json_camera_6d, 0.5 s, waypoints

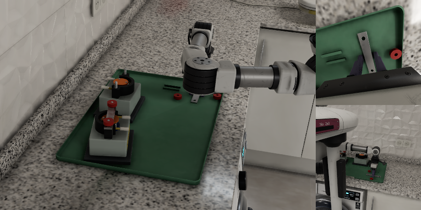R 138 -46 1849, -5 88 48, 97 15 -18, 32. Base. Camera 1762, 5 -87 -48
{"arm": {"position": [0.138, -0.046, 1.849], "rotation": [0.234, -0.454, 0.860, 0.971, 0.151, -0.184], "gripper": 0.032}, "base": [0.000, 0.000, 0.000]}

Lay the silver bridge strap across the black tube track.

{"arm": {"position": [0.135, -0.057, 1.842], "rotation": [0.233, -0.454, 0.860, 0.971, 0.151, -0.184], "gripper": 0.000}, "base": [0.000, 0.000, 0.000]}
